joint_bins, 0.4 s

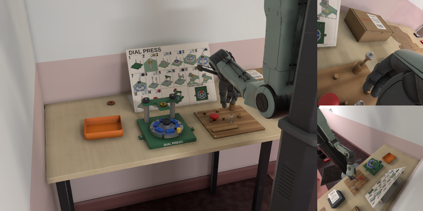R joints 12 -10 108 -31 -78 61, 456 -174 889, 0 1 -100, 31 -95 -1, 28, tips 19 33 148, 31 80 150, 8 80 150, -13 48 79. Torso joints 808. Base. Camera -532 768 1588, 76 -46 -47, -52 -85 -1

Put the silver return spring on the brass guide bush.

137 128 120 127 135 133 61 128 128 128 128 128 128 128 128 128 128 128 128 128 128 128 128
